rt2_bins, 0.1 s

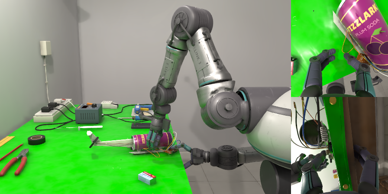R 248 269 -9, 28 95 -10, -8 -8 -99, 49, tips 0 -30 96, 8 30 97, -8 30 97. L 209 340 46, 10 16 -98, 84 -54 0, 15, tips 0 14 96, 8 -13 96, -8 -13 97. Camera -590 365 370, 98 0 -20, 0 -100 -1

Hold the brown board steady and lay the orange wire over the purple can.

0 129 132 128 128 128 128 115 128 123 128 128 134 128 128 134 128 128 128 128 128 128 128 209 128 128 128 128 128 128 128 128 128
